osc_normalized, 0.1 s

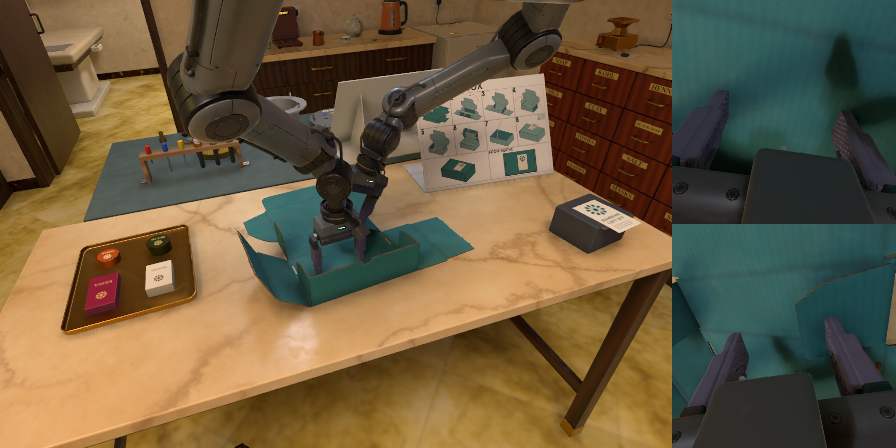R 384 -92 857, 14 39 -91, -32 -85 -42, 70. L 316 10 815, 0 0 -100, -35 -94 0, 94. Base. Camera -209 485 1402, 61 -55 -57, -69 -72 -4

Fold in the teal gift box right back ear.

[0.000, 0.012, -0.037, 0.000, 0.000, 0.000, -0.49, 0.000, 0.000, 0.000, 0.000, 0.000, 0.000, -1.00, 0.000, 0.000, 0.000]
